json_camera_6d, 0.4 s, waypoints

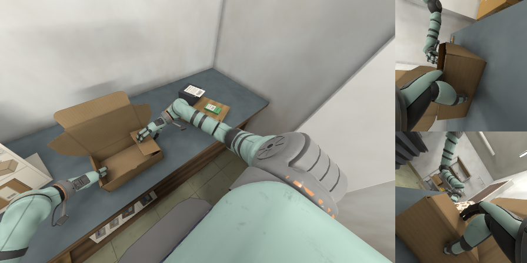R -227 35 600, -56 70 44, -54 9 -84, 66, tips 12 0 104, 17 78 105, 3 78 105. L -404 181 542, -28 12 95, -79 54 -30, 7, tips 11 -38 104, 17 -56 105, 4 -59 104. Base. Camera 591, 6 -61 -79
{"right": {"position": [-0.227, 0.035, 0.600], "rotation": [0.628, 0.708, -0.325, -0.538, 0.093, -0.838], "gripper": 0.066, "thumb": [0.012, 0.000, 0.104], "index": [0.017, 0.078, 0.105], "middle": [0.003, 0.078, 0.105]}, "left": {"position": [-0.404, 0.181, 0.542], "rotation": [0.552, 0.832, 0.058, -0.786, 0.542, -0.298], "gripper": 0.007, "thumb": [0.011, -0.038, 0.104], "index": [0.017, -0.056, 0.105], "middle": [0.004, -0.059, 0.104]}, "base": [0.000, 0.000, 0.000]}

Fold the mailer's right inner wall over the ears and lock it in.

{"right": {"position": [-0.231, 0.045, 0.610], "rotation": [0.623, 0.710, -0.329, -0.590, 0.151, -0.793], "gripper": 0.067, "thumb": [0.012, 0.000, 0.104], "index": [0.018, 0.079, 0.105], "middle": [0.004, 0.079, 0.106]}, "left": {"position": [-0.404, 0.183, 0.547], "rotation": [0.545, 0.836, 0.064, -0.788, 0.537, -0.300], "gripper": 0.000, "thumb": [0.012, -0.048, 0.100], "index": [0.017, -0.053, 0.104], "middle": [0.004, -0.058, 0.104]}, "base": [0.000, 0.000, 0.000]}
